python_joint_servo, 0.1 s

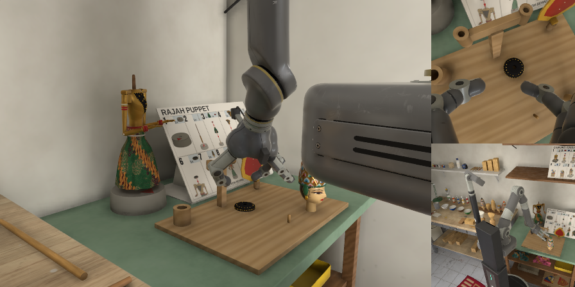R joints -7 40 -13 134 7 -28 107, 564 -84 108, 51 -16 -85, -21 -98 6, 55, tips 0 -40 163, 30 125 157, 0 38 165, -30 120 161. Torso joints 824. Base. Camera -54 386 347, 83 -53 -19, -54 -84 0
arm.servo_j([-0.115, 0.693, -0.234, 2.333, 0.122, -0.482, 1.864])
arm.gripper.move(0.055)
arm.move_thumb(0.000, -0.040, 0.163)
arm.move_index(0.030, 0.125, 0.157)
arm.move_middle(0.000, 0.038, 0.165)
arm.move_ring(-0.030, 0.120, 0.161)
torso.move(0.824)
base.move(0.000, 0.000, 0.000)

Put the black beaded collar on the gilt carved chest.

arm.servo_j([-0.110, 0.712, -0.228, 2.336, 0.125, -0.511, 1.871])
arm.move_middle(0.000, 0.038, 0.166)
arm.move_ring(-0.030, 0.124, 0.158)
